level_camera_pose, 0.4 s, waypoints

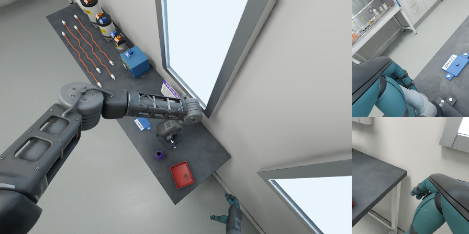R 198 865 -94, -32 91 27, 65 0 76, 96, tips 15 -12 123, 21 106 124, 4 106 125, -13 107 122. L -43 775 227, 2 100 -1, 95 -1 31, 24, tips 14 -23 124, 24 -63 126, 7 -62 125, -10 -43 56. Base. Camera 932, 0 93 36, 100 0 0
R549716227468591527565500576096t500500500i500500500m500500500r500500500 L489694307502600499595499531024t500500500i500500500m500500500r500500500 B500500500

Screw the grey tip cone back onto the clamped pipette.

R550716227467590528565501576096 L490694307502600499595499531031t500504500i500496500m500496500
